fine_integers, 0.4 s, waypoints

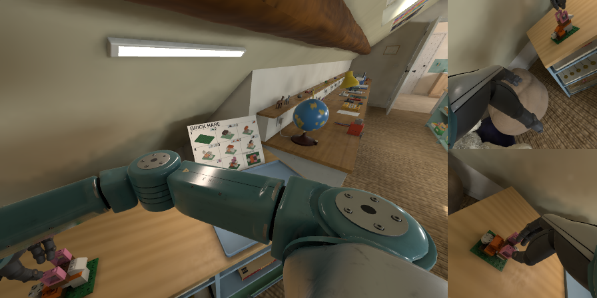R 606 21 156, -2 1 -100, 87 -50 -2, 22, tips 15 27 124, 24 65 125, 7 65 125. L 431 419 194, 0 0 -100, -96 29 0, 96, tips 15 12 123, 21 -106 124, 4 -106 125. Base. Head -55 30. Camera 161 -74 568, 49 -71 -51, -82 -57 0
60554,2134,15612,-27035,-15652,259,2230,1462,2736,12415,2351,6469,12531,668,6464,12495,43087,41921,19355,18692,-25241,44,9600,1523,1200,12310,2116,-10567,12423,411,-10621,12529,0,0,0,-9681,5314

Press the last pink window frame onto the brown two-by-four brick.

60573,2099,17020,-27026,-15645,290,2655,1470,2543,12412,2340,6752,12531,667,6717,12498,43085,41918,19301,18690,-25234,40,9600,1523,1200,12310,2116,-10567,12423,411,-10621,12529,-1,2,0,-9677,5315
